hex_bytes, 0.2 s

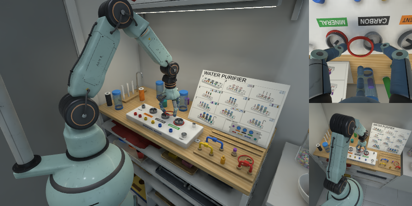R 71 511 835, 4 100 1, -29 0 96, 70, tips 0 -42 147, 36 21 147, -40 23 146. Base. Camera 591, -3 48 88, 100 5 0

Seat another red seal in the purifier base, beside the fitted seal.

8B58E281C7F68067AE816800800800800800800800800800800800800
